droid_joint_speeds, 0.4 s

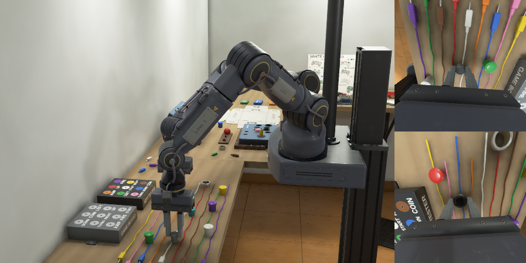R joints -36 90 17 45 -38 64 -30, 477 229 25, 0 0 -100, -100 0 0, 33. L joints 49 44 10 87 -34 41 -108, 411 514 31, 0 0 -100, 100 0 0, 22. Torso joints 570. Base. Camera 121 1589 640, 19 -94 -28, -98 -20 -2

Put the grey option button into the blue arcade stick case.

[0.08, -0.42, -0.01, 0.54, 0.01, -0.08, 0.09, 1.00, -0.14, -0.25, 0.02, 0.23, 0.02, 0.07, 0.14, 1.00, 0.000, 0.000, 0.000, 0.000]
